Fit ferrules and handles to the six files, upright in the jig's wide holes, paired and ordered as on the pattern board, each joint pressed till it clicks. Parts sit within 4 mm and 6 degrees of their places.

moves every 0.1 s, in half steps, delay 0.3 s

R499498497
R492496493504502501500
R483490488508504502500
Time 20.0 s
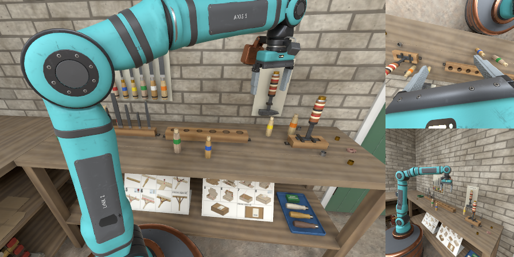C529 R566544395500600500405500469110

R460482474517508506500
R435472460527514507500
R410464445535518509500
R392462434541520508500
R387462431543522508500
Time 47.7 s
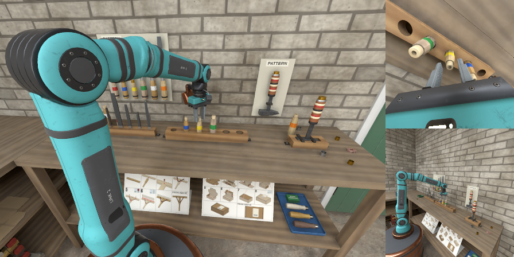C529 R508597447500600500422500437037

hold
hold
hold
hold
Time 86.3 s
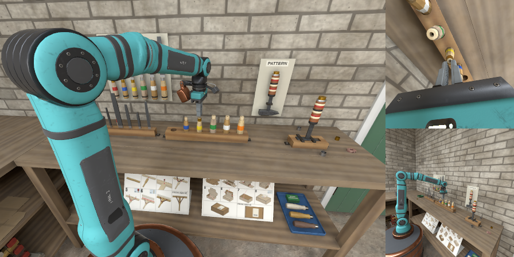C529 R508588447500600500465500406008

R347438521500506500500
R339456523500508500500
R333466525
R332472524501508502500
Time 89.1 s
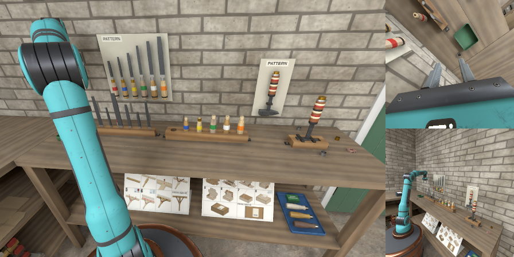C529 R342551474501600500444501417042

R431634510
R465654506
R486662501
R497666500
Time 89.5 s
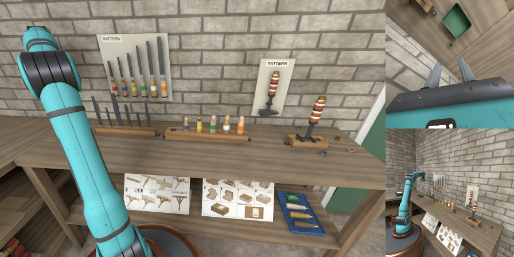C529 R321561478500600500442500419042

R502666499500500500500
R504658499
R504646499
R504616499
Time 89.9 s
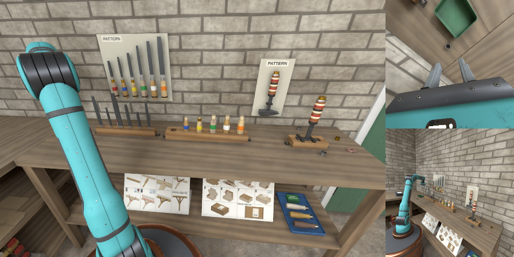C529 R318586478500600500441500419042

R503582498
R503546498
hold
hold
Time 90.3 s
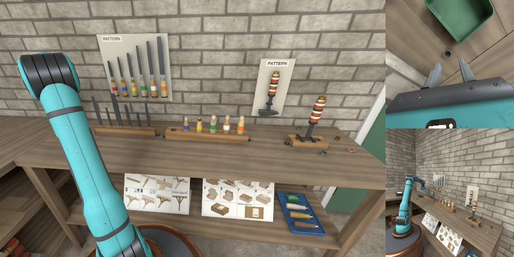C529 R318608478500600500441500419042

hold
hold
hold
hold
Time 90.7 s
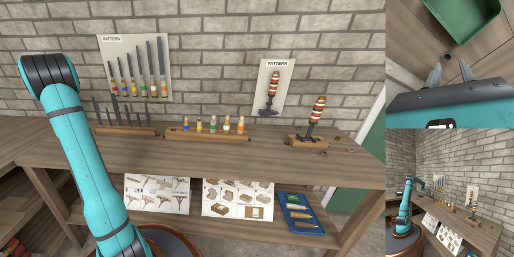C529 R318612478500600500441500419042

hold
R504496499
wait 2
R507508500
R513522501
R516538501
R514548499
R509550499
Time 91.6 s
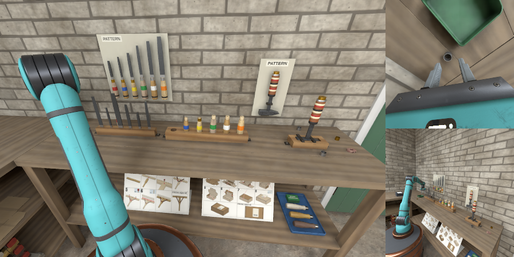C529 R319612478500600500441500419042

R506544498
R504530499
hold
hold
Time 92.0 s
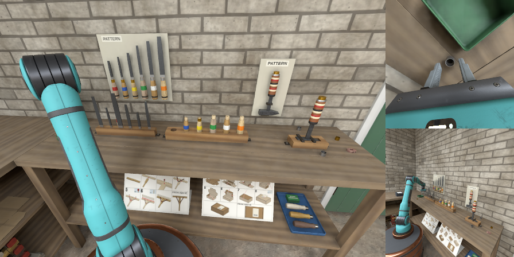C529 R321619479500600500441500419042

R502498499500500500460
R502496499500500500460
R502496499500500500460
hold
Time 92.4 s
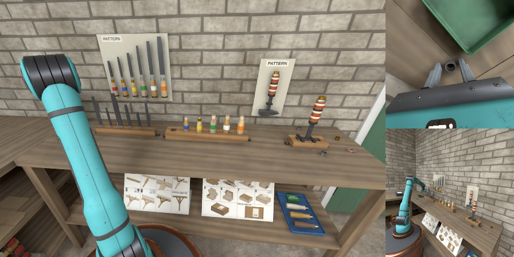C529 R321623479500600500441500419042

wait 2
R502482499
R502462499
R502422499
R502384499
